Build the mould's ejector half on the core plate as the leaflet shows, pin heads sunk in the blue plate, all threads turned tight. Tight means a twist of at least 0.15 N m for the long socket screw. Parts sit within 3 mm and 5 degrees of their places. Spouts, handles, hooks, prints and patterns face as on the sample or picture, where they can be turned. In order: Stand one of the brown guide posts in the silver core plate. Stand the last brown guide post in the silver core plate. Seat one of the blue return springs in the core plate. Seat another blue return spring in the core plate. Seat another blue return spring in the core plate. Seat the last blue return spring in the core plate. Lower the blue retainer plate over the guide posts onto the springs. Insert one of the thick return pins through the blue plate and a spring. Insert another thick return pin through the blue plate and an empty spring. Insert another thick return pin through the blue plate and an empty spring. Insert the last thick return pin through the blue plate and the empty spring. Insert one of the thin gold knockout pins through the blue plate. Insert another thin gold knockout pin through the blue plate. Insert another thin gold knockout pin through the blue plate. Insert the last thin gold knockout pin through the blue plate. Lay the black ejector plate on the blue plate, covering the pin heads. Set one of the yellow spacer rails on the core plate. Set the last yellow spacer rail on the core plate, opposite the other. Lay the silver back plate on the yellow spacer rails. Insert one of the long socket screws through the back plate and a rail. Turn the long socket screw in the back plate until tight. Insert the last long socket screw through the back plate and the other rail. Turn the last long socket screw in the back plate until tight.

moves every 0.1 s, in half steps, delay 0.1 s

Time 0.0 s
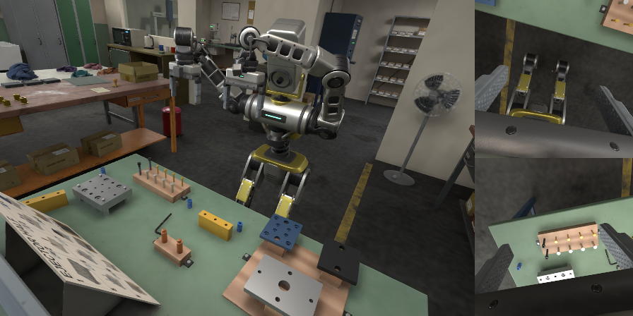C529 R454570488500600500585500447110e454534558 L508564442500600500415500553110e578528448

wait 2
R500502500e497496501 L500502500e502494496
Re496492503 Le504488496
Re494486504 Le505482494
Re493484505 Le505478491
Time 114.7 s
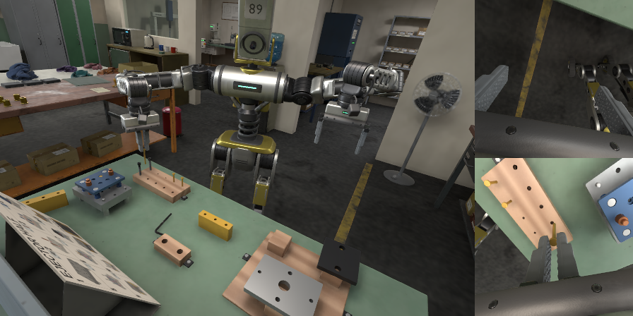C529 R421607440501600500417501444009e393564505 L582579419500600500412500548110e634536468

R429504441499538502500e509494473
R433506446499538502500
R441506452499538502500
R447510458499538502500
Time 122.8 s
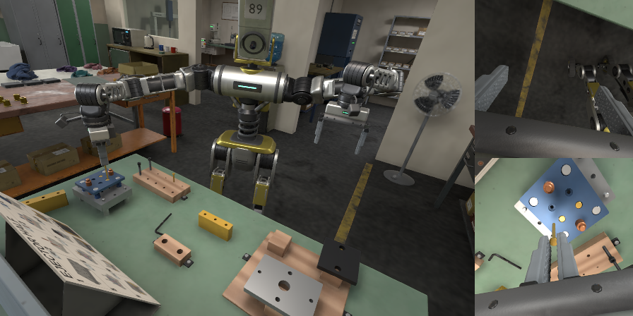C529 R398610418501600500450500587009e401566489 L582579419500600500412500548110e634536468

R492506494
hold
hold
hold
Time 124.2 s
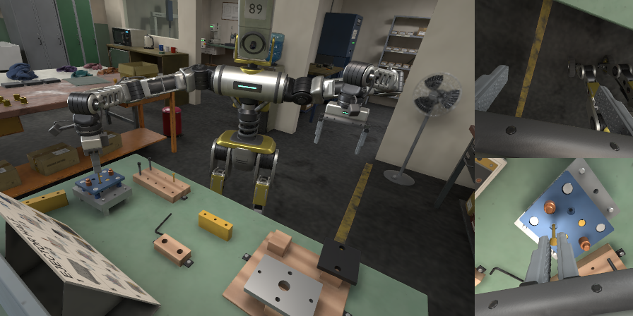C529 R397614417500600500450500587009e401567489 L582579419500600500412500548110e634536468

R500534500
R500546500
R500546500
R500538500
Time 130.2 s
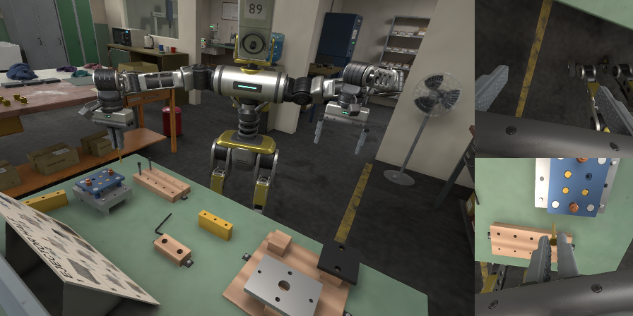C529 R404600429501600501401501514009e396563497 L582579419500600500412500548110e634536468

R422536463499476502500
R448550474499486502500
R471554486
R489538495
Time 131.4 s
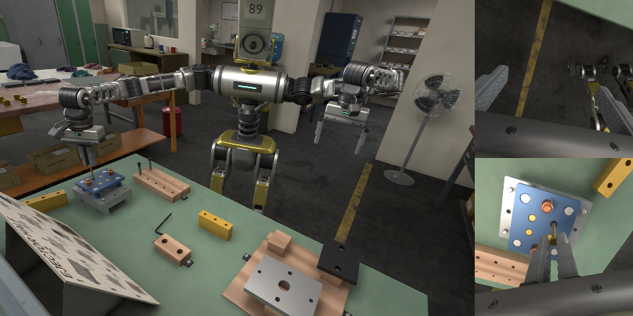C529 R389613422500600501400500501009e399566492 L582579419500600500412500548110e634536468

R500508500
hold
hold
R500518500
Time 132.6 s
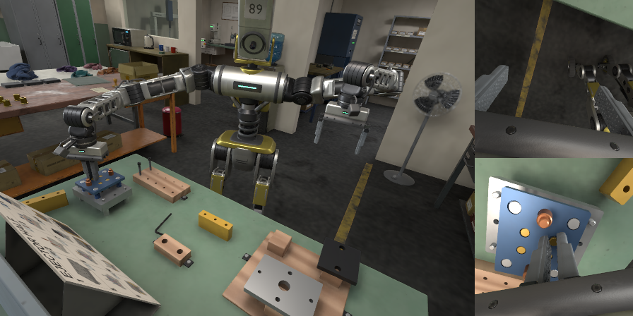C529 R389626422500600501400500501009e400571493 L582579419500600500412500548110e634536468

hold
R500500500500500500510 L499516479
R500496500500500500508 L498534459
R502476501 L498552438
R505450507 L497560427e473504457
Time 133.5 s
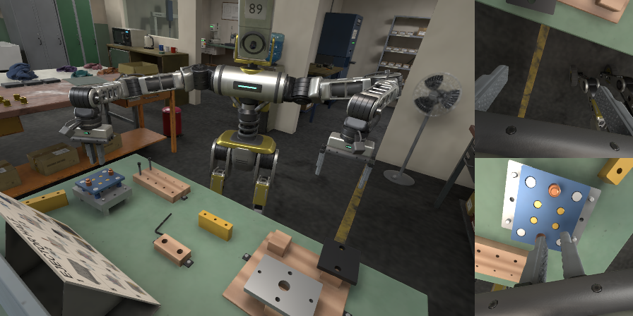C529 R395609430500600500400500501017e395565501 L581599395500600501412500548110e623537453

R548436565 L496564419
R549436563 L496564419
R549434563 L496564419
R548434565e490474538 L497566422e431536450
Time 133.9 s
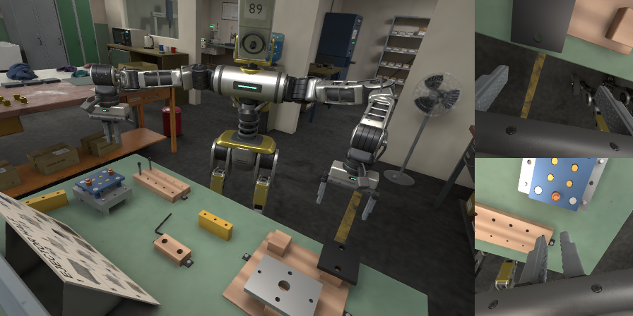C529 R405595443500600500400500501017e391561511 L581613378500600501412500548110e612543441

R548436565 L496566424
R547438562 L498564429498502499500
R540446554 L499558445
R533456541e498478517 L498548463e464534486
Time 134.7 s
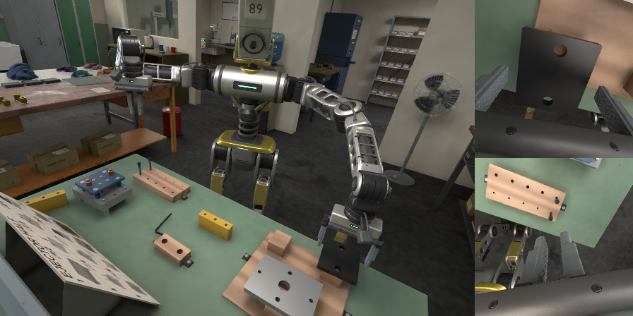C529 R416579459500600500400500501017e390554518 L580630362500600500413500549110e591557431

hold
hold
L502506501
L503514504499498502500
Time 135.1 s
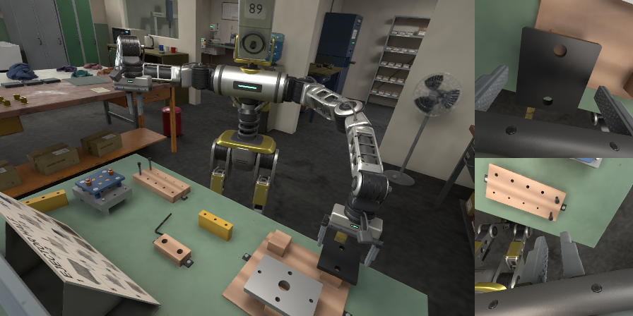C529 R417579459500600500400500501017e390554518 L580630362500600500413500548110e591557431

L502520505
L503522504
L501526503
L500528500
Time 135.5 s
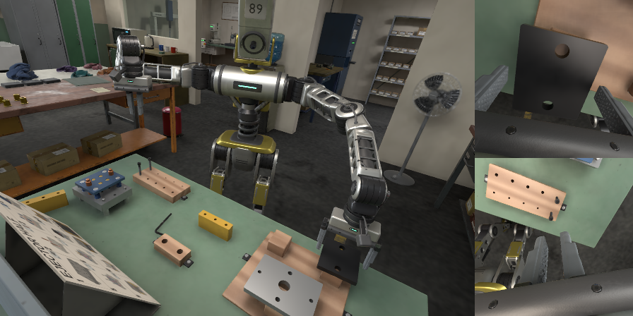C529 R417579459500600500400500501017e390554518 L581635363500600500412500548110e592560431

L500520500
L500508500
hold
L500500500500500500460
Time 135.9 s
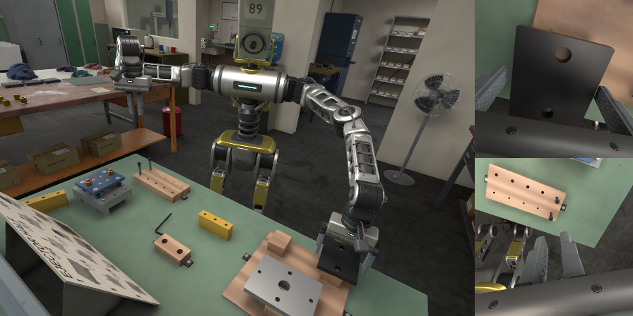C529 R417579459500600500400500501017e390554518 L581637363500600500412500548110e591561431

L500500500500500500460
L500500500500500500460
L500500500500500500490
L500494500500500500490
L500474500500500500490
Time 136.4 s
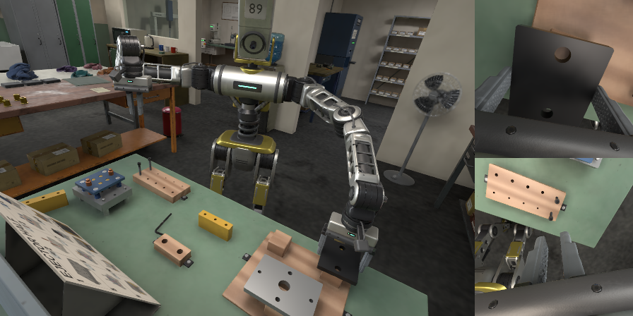C529 R417579459500600500400500501017e390554518 L581637363499600500412500548098e592561431

L500446504
L499426524
L496420552e574424531
R501500503 L496432574
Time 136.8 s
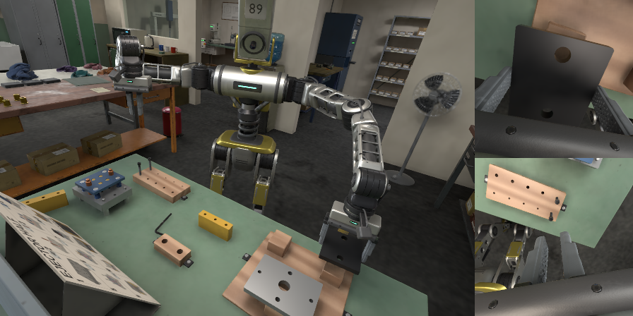C529 R417579458500600500400500501017e390554518 L581626368500600500412500548098e601551435

L492444581
L492456577e568480543
L493460562e550490534
L497472537
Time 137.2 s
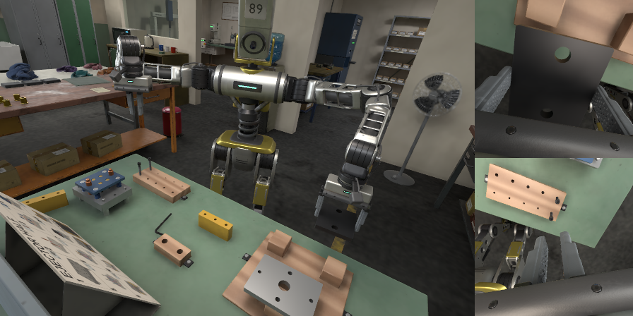C529 R417579458500600500400500501017e390554518 L580617384500600500412500548098e616544444

hold
hold
hold
hold
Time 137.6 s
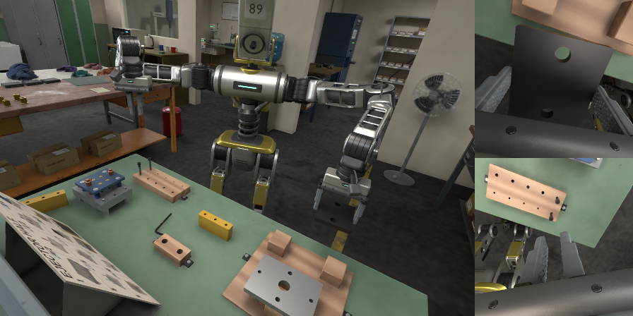C529 R417579458500600500400500501017e390554518 L579616385500600500412500548098e617544445

hold
L499492502
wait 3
B500500494
B500500482
R498500504 L496492500 B500500467
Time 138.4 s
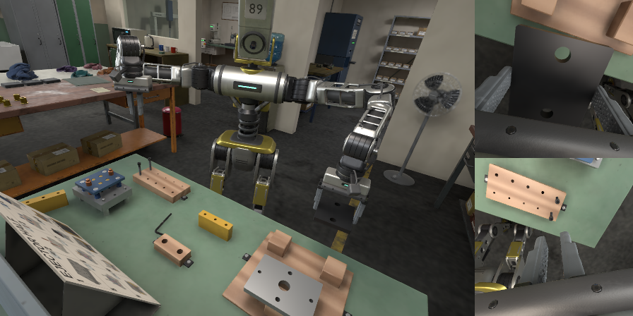C529 R416579460500600500400500502017e390554521 L578616384499600500413499549098e615544443

B500500454
L495492502 B500500442
R498500504 L497492501 B500500434
B500500428
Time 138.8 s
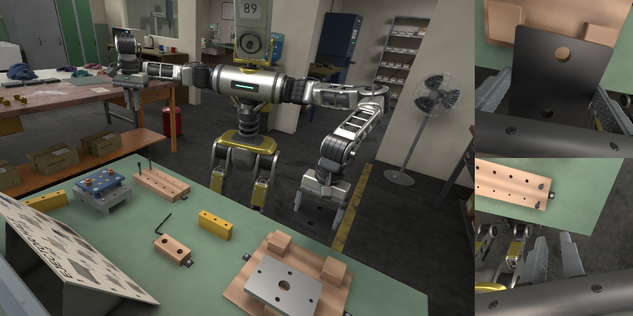C529 R406579479500600500402500519017e390554543 L552616377499600500422499563098e600544428

B500500425
L499492502 B500500424
B500500427
B500500433
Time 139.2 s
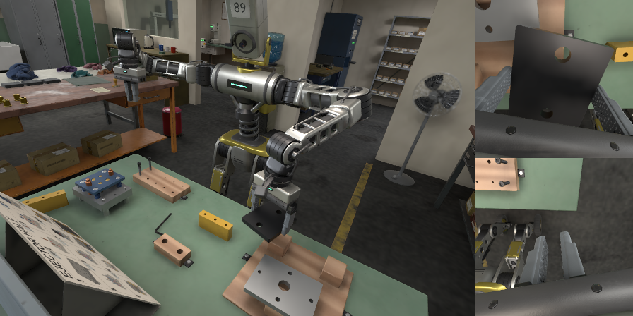C529 R398579502500600500407500538017e397554571 L522616373500600500436500577098e576544413

B500500442
B500500452
B500500465
R500500500 L504492500 B500500479
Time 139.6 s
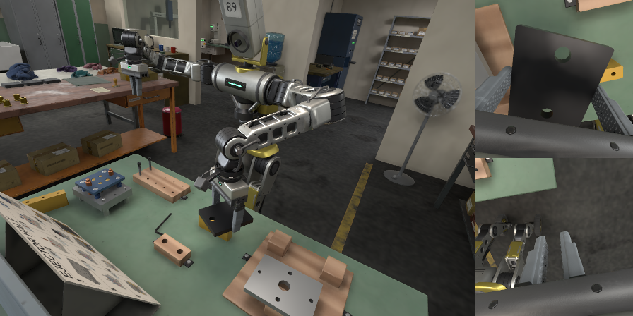C529 R396579522500600500415500552017e404554589 L496616375500600500449500586098e558544406

B501500491
R501500498 L504494500 B504500491
B509500480
B514500465
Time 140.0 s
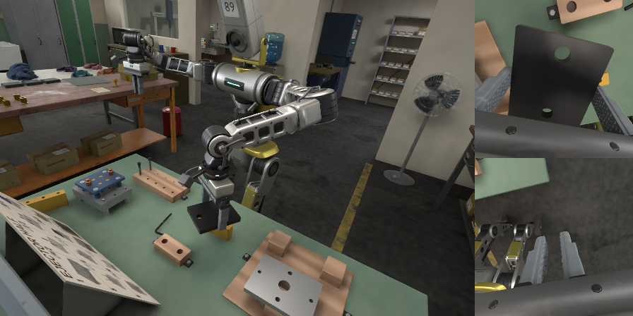C529 R395579526500600500417500556017e406555592 L491616376499600500453500588098e553544404

R498500504 L494492504 B520499452
B525498442
R498500504 L496492503 B528498434
B530498428
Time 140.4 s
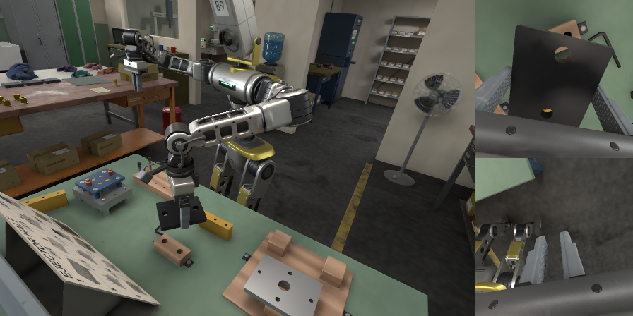C529 R389579539500600500426500567017e410554604 L461616376500600500466499594098e524544394

L499492502 B532498424
B533498423
B532498424
B530498427
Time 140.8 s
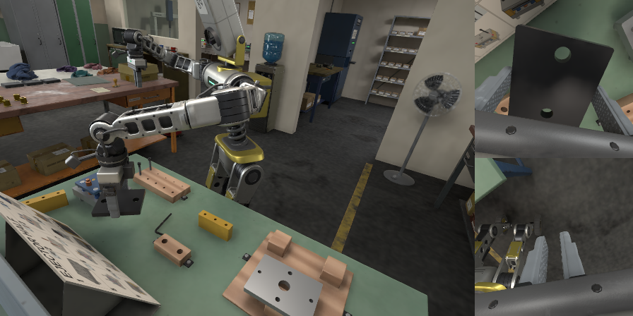C529 R384579560500600500443500582017e419554618 L418616385500600500488499599098e483544388

B528498434
R504500502 L502492501 B524498442
B520499453
B515500464
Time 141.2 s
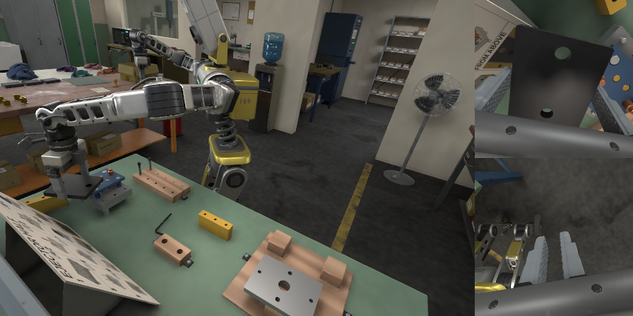C529 R384579578500600500459500591017e429555628 L384616400500600500507500600098e451544390

R503498499 L505492498 B509500478
R501498498 B504500491
L505492498
hold
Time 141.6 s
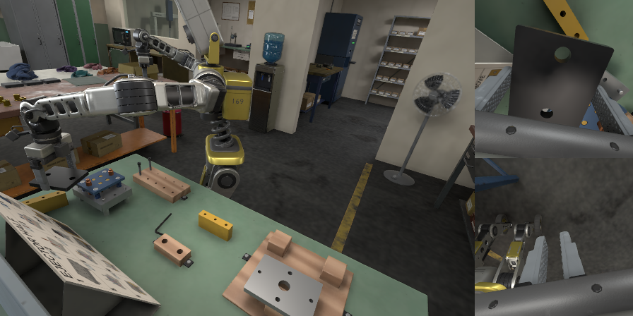C529 R384579583500600500465500594017e430554630 L375616405500600500513500599098e444544391

R500500500
hold
hold
hold
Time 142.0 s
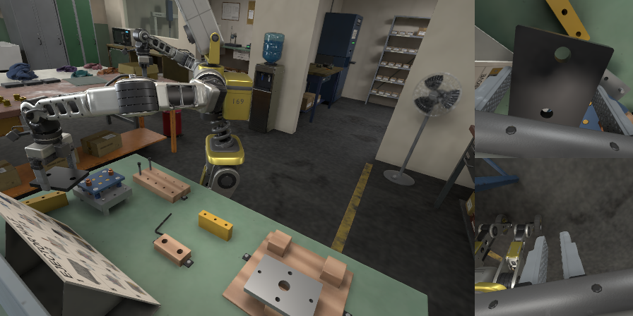C529 R384579583500600500464500593017e430554630 L375616405500600500512500599098e444544391

hold
L502492510500490500500
L502492519500478500500
L500490527500468500500
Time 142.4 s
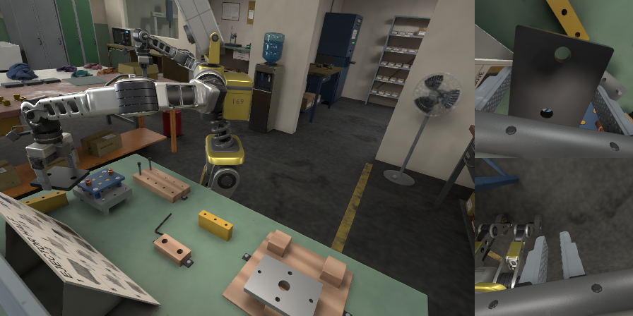C529 R384579583500600500464500593017e430555630 L375616406500600500505500600098e444544391

L500490531500464500500
L500490531500462500500
L501490530500460500500
L499490529500460500500
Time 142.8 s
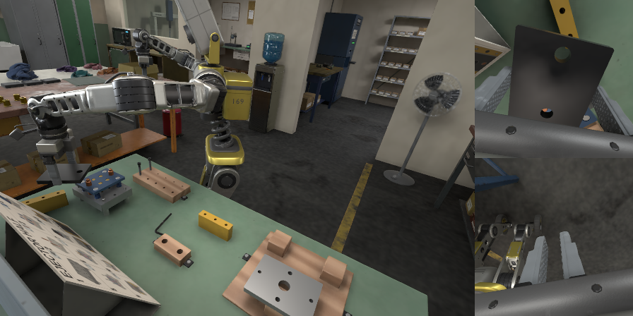C529 R384579583500600500464500593017e430555630 L375616413500600500477500597098e442543392

L501490530500462500500e491486509
L501490534500462500500e491488509
L502490537500460500500e491490509
L500490540500460500500e487488512
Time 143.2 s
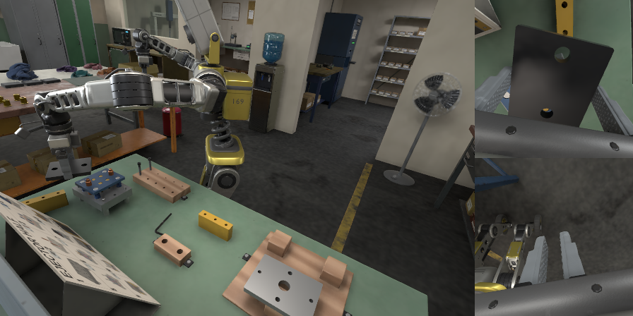C529 R384579583500600500464500593017e430555630 L375615420500600500450500586098e440541394

L500488540499462502500e487488512
L501488538499462502500e490488511
L501492534500460500500e487490513
L501494530500460500500e487492512
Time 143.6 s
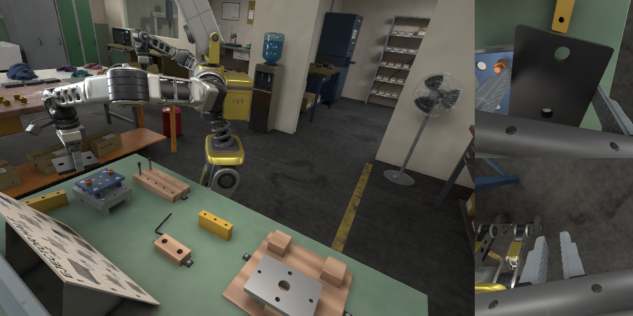C529 R384579583500600500464500593017e430555630 L375614427500600500427500568098e437539397

L501496525500464500500e491494509
L501504525502472501500e488498510
L502512523502480501500e488502510
L502508514500490500500e492500507
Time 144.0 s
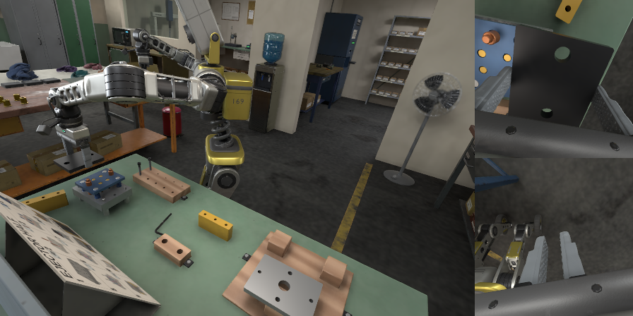C529 R384579583500600500464500593017e430555630 L375617433499600500414499551098e435539399

hold
hold
hold
L524494488
L548496475e543510464
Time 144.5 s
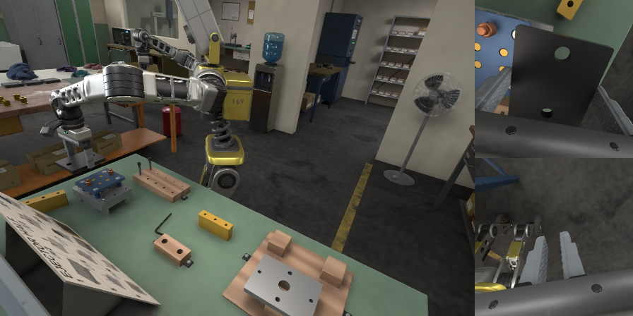C529 R384579583500600500464500593017e430555630 L375617433499600500413500550098e436539398

L566496462e564520449
L570494459e569516452
L564496463e567510460
L550498472e552508473
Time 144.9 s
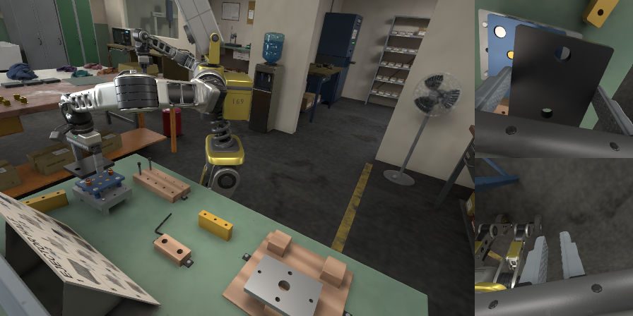C529 R384579583500600500464500593017e430554630 L389618425499600500413499550098e450543388

L531500482e533510483
L518504491e515512492
L507512499e504514496
L502516501e498512499
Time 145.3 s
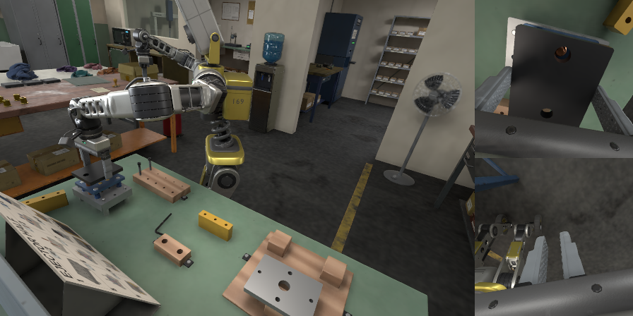C529 R384579583500600500464500593017e430554630 L395620422500600500413500550098e454545386

L500522500
L500524500
L500514500
hold
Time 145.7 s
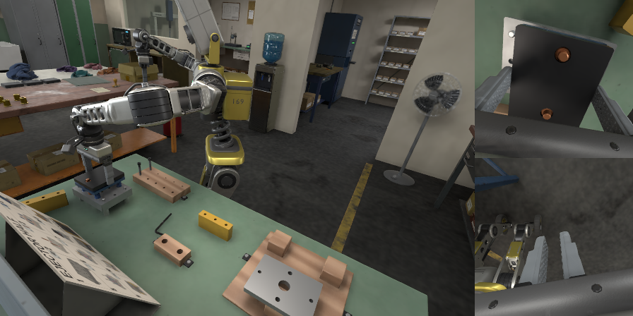C529 R384579583500600500464500593017e430555630 L394625422500600500413500550098e453547386

hold
L500494500
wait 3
L500500500500500500510
L500500500500500500508
hold
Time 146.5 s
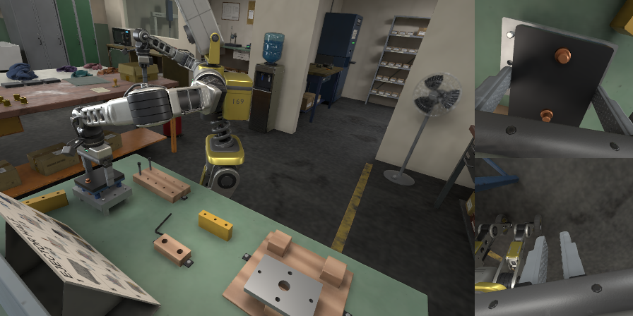C529 R384579583500600500464500593017e430555630 L394625422499600500413499550108e453547386

hold
L502490501
L502464501
L491442495500504500500
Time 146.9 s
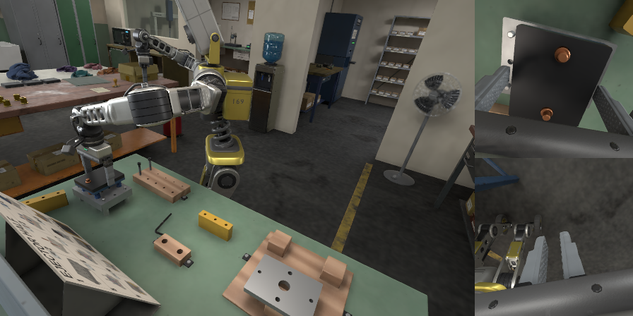C529 R384579583500600500464500593017e430555630 L395622422500600500413500550106e454547386

L464434486500512500500
L437452475500518500460
L415490468500518500460
L404524465500516500460e429502538
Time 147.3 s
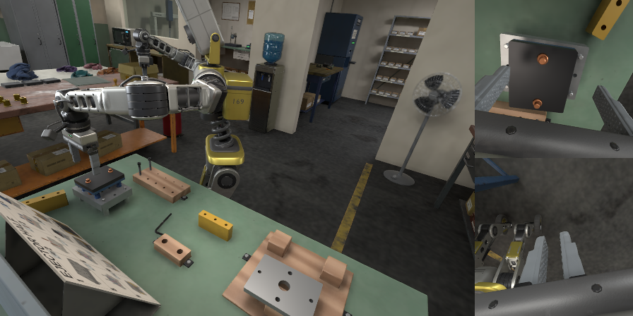C529 R384579583500600500464500593017e430555630 L380614416500600500420499560066e448544389

L400538463500518500462
L403542462500520500500
L408548465499522502500
L421554469499520502500
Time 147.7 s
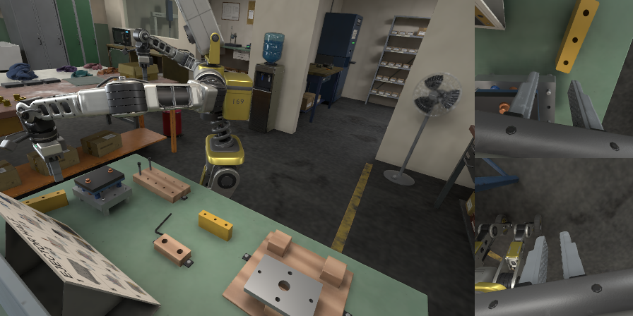C529 R384579583500600500464500593017e430555630 L362622409500600501428499570039e432549399

L449558481
L474552489
L491530495
hold
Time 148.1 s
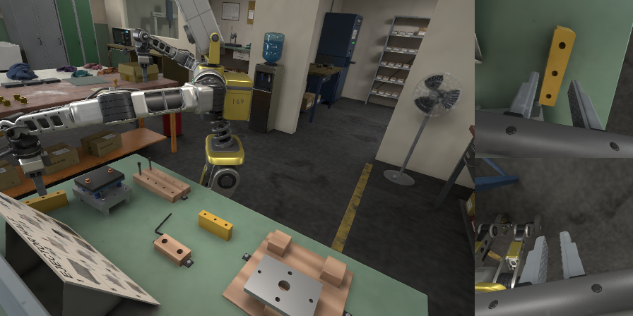C529 R384579583500600500464500593017e430555630 L355631407500600501432499573039e425557406

L500500500
hold
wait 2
L498502499
hold
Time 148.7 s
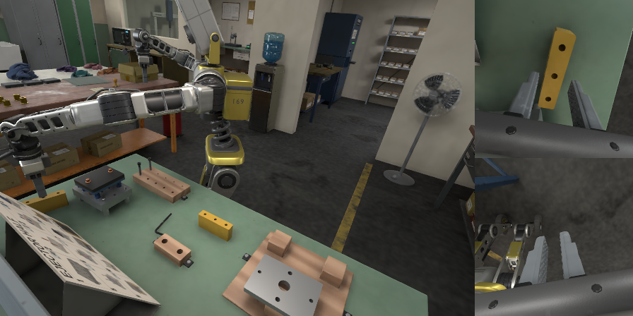C529 R384579583500600500464500593017e430555630 L355631406499600500432499573039e425557406

hold
hold
L500510500498502499500
L499522502
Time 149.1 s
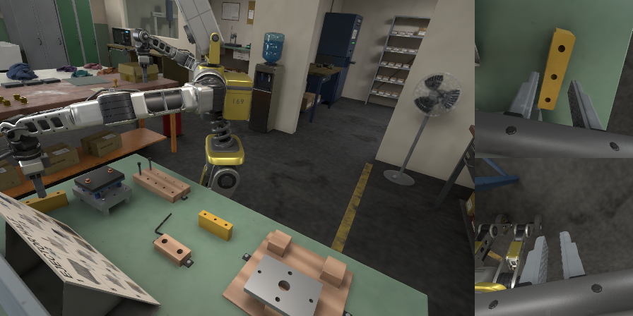C529 R384579583500600500464500593017e430555630 L355632406500600500432500573039e425558407

L501530503
L500526500
L500516500
hold
